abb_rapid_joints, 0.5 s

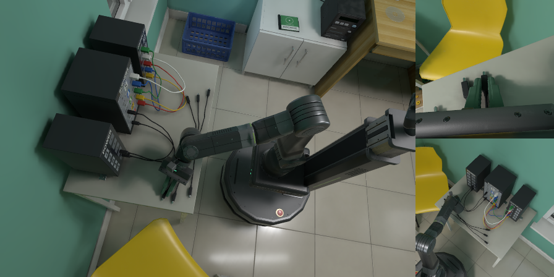R joints -21 24 79 49 52 -73, 557 289 801, 24 73 -64, 95 -31 0, 11. Torso joints 127. Base. Camera 486 435 1754, -4 -37 -93, -98 -17 11
MoveAbsJ [-21.2,23.9,78.8,48.8,51.9,-72.9], vmax, fine, tool0;
g_MoveTo 10.8;
Set_torso [127.3];
Set_base [0.0,0.0,0.0];

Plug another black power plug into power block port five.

MoveAbsJ [-26.3,23.3,68.5,44.0,60.3,-64.7], vmax, fine, tool0;
g_MoveTo 0.0;
Set_base [0.1,0.0,0.0];
